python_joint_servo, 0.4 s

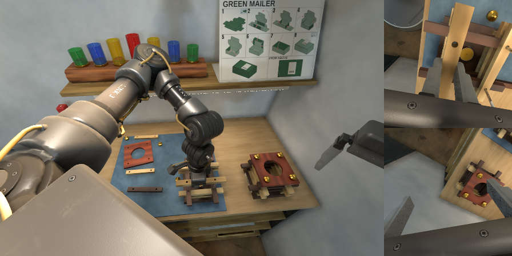R joints 147 19 -125 126 -49 36 -156, 404 -156 468, 0 0 -100, 19 98 0, 110. L joints 93 22 -116 132 -69 -14 143, 361 173 185, 0 0 -100, 80 60 0, 19. Torso joints 925. Base. Head 32 46. Camera 119 44 762, 59 37 -72, 53 -85 0
right.servo_j([2.558, 0.340, -2.188, 2.196, -0.850, 0.623, -2.722])
right.gripper.move(0.110)
left.servo_j([1.627, 0.391, -2.028, 2.302, -1.201, -0.243, 2.492])
left.gripper.move(0.019)
torso.move(0.925)
base.move(0.000, 0.000, 0.000)
head.move(0.555, 0.800)

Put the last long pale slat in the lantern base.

left.servo_j([1.616, 0.390, -2.029, 2.279, -1.198, -0.247, 2.470])
left.gripper.move(0.011)
